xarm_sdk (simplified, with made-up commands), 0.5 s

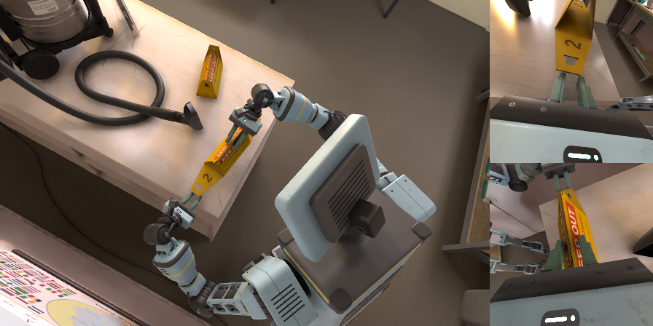R 550 61 134, -24 67 -71, 94 34 1, 29. L 468 270 26, 31 -85 -43, -94 -35 1, 22. Base. Camera 221 389 1129, 22 -30 -93, -55 -82 14
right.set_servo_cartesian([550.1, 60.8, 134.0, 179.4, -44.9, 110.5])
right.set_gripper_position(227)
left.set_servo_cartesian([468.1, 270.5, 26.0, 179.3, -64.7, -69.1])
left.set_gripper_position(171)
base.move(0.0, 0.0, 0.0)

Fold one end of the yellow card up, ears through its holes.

right.set_servo_cartesian([550.2, 60.6, 98.6, 179.3, -44.9, 110.5])
right.set_gripper_position(164)
left.set_servo_cartesian([481.9, 234.5, 39.2, 178.7, -63.3, -68.7])
base.move(0.1, 0.0, 0.0)
